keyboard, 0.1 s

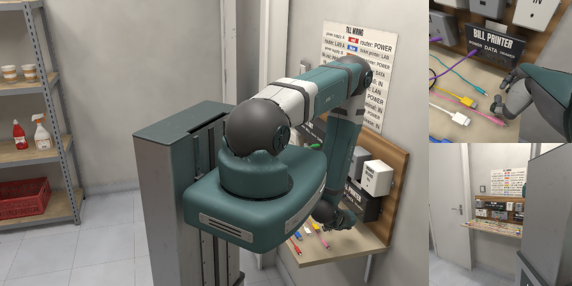R 364 738 926, -9 88 47, 98 -1 21, 9, tips 18 30 106, 18 64 108, 6 43 75. Base. Camera 1664, -1 41 91, 100 3 0

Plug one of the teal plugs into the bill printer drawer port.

> d1 f4 w4 k1 q1
